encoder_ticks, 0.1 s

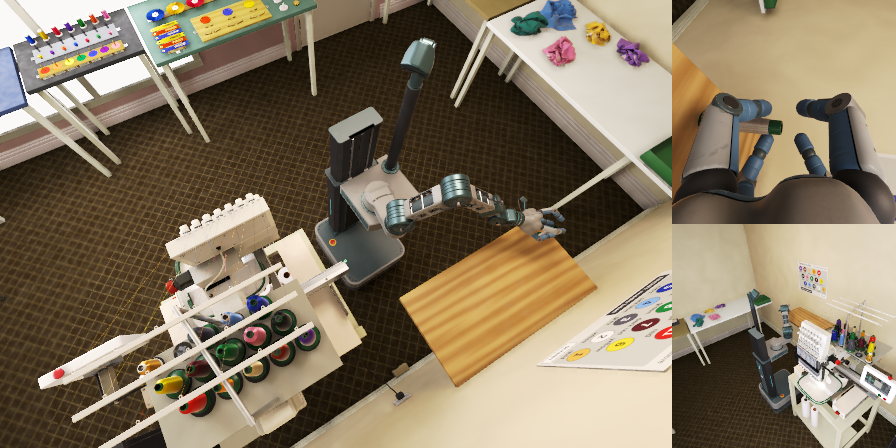R joints 9 -67 27 108 10 -36 52, 599 485 114, 63 76 -17, 62 -36 69, 51, tips 0 -35 157, 35 0 157, 0 35 157, -35 0 158. Torso joints 591. Base. Camera 525 -544 1338, -31 21 -93, 54 84 1
2151,1284,2361,3282,2160,1642,2644,51,0,-35,157,35,0,157,0,35,157,-35,0,158,591,0,0,2048

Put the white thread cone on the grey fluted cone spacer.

2151,1284,2361,3282,2160,1643,2644,29,0,-24,157,23,0,157,0,23,157,-22,0,158,591,0,0,2048
